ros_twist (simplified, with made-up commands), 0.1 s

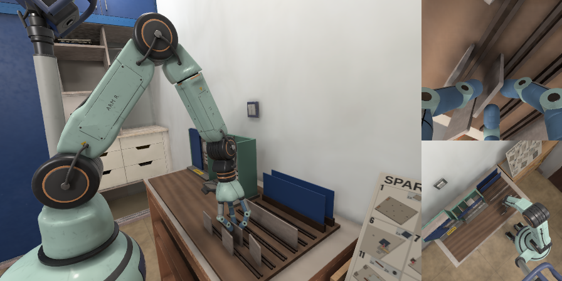R 389 -83 74, 1 -18 -98, 100 7 0, 22, tips 0 -19 146, 16 9 146, -17 10 147. Base. Camera 68 -535 476, 48 85 -21, 86 -50 -8

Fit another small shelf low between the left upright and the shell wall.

twist: {linear: {x: -0.015, y: -0.001, z: -0.001}, angular: {x: 0.00, y: 0.00, z: 0.00}}
gripper: {position: 0.014}
thumb: {thumb_x: 0.000, thumb_y: 0.000, thumb_z: 0.000}
index: {index_x: 0.000, index_y: 0.000, index_z: 0.000}
middle: {middle_x: 0.000, middle_y: 0.000, middle_z: 0.000}
cmd_vel: {linear: {x: 0.000, y: 0.000}, angular: {z: 0.00}}
